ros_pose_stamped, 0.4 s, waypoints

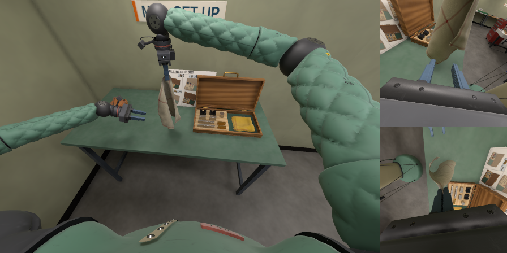R 713 150 1300, -1 0 -100, 98 22 -1, 2. L 689 320 1064, 15 -92 -35, -99 -16 0, 40. Base. Head 3 47. Camera 144 11 1585, 67 3 -74, 5 -100 0
right_pose: {position: {x: 0.7135, y: 0.1496, z: 1.3003}, orientation: {x: -0.625, y: -0.781, z: 0.004, w: 0.001}}
right_gripper: {position: 0.0019}
left_pose: {position: {x: 0.6886, y: 0.3199, z: 1.0637}, orientation: {x: 0.627, y: -0.532, z: 0.435, w: 0.368}}
left_gripper: {position: 0.0404}
base: {forward: 0.0000, left: 0.0000, turn_left: 0.000}
head: {pan: 0.054, tilt: 0.821}

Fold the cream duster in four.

right_pose: {position: {x: 0.7274, y: 0.1623, z: 1.2999}, orientation: {x: -0.525, y: -0.851, z: 0.003, w: -0.002}}
right_gripper: {position: 0.0000}
left_pose: {position: {x: 0.6887, y: 0.3199, z: 1.0637}, orientation: {x: 0.627, y: -0.532, z: 0.435, w: 0.368}}
base: {forward: 0.0000, left: 0.0001, turn_left: 0.000}
head: {pan: 0.057, tilt: 0.818}
